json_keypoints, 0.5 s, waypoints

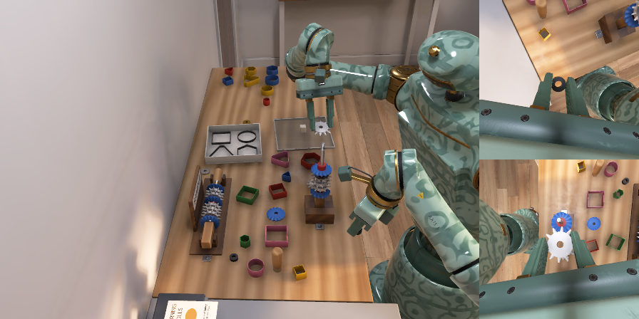R 439 -93 294, 3 38 -92, 100 -7 1, 37. L 460 191 205, 20 -28 -94, -79 -61 1, 21. Base. Camera 818 816 937, -13 -78 -61, -97 22 -6
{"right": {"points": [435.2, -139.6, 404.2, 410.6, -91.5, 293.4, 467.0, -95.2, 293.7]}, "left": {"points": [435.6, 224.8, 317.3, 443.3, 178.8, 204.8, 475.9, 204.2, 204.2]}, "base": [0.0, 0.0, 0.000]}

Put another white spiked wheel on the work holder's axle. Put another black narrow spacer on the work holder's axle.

{"right": {"points": [441.9, -101.1, 399.9, 419.7, -53.2, 289.1, 471.4, -56.6, 289.4]}, "left": {"points": [436.2, 224.6, 316.7, 452.3, 185.1, 204.1, 468.0, 197.4, 203.8]}, "base": [0.1, 0.0, 0.000]}
